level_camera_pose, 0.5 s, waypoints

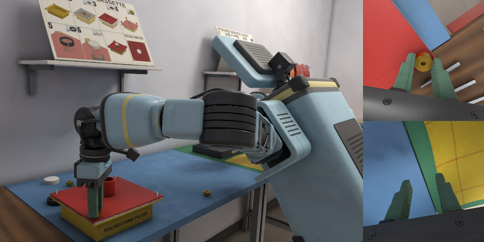R 294 320 1350, 1 100 0, 73 -1 68, 35. L -189 316 662, -1 100 1, -3 1 -100, 25. Base. Camera 410, 1 15 99, 100 -4 0
R573580587501600500573499568035 L453579416499600501497501400025 B500500500

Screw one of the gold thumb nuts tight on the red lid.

L453579416499600501496501400039
